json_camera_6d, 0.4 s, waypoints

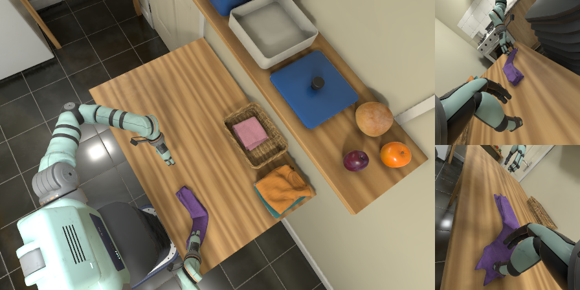R -100 409 1119, -7 26 96, 22 -94 27, 37, tips 12 15 104, 18 64 105, 3 64 105. L -226 59 1144, -8 31 95, -67 -72 18, 39, tips 12 -13 104, 18 -65 105, 3 -66 105. Base. Camera 1221, 8 -31 -95
{"right": {"position": [-0.100, 0.409, 1.119], "rotation": [-0.972, -0.234, -0.004, 0.224, -0.936, 0.272], "gripper": 0.037, "thumb": [0.012, 0.015, 0.104], "index": [0.018, 0.064, 0.105], "middle": [0.003, 0.064, 0.105]}, "left": {"position": [-0.226, 0.059, 1.144], "rotation": [-0.738, 0.621, -0.264, -0.670, -0.720, 0.181], "gripper": 0.039, "thumb": [0.012, -0.013, 0.104], "index": [0.018, -0.065, 0.105], "middle": [0.003, -0.066, 0.105]}, "base": [0.000, 0.000, 0.000]}

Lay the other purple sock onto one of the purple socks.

{"right": {"position": [-0.100, 0.408, 1.120], "rotation": [-0.972, -0.233, -0.003, 0.224, -0.936, 0.271], "gripper": 0.037, "thumb": [0.012, 0.014, 0.104], "index": [0.018, 0.063, 0.105], "middle": [0.003, 0.064, 0.105]}, "left": {"position": [-0.226, 0.059, 1.144], "rotation": [-0.738, 0.621, -0.264, -0.670, -0.720, 0.181], "gripper": 0.039, "thumb": [0.012, -0.013, 0.104], "index": [0.018, -0.065, 0.105], "middle": [0.003, -0.066, 0.105]}, "base": [0.000, 0.000, 0.000]}
